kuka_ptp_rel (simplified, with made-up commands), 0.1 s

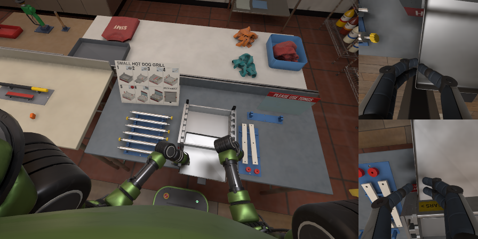R joints -15 -13 97 -39 -93 -74, 369 -219 102, 3 0 -100, 0 100 0, 19, tips 0 -20 145, 12 17 146, -12 17 146. L joints -27 -18 98 39 -64 104, 306 40 80, 2 1 -100, 0 -100 -1, 0, tips 0 7 144, 12 -7 145, -12 -8 146. Torso joints 829. Base. Camera 95 12 1016, 46 8 -88, 17 -99 0

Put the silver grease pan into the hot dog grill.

R: PTP_REL {A1 -1.88, A2 -1.64, A3 1.89, A4 1.45, A5 -3.02, A6 6.57}
R: GRIP(27.2)
L: PTP_REL {A1 0.84, A2 1.10, A3 -0.93, A4 0.10, A5 -0.65, A6 -0.59}
L: GRIP(0.4)
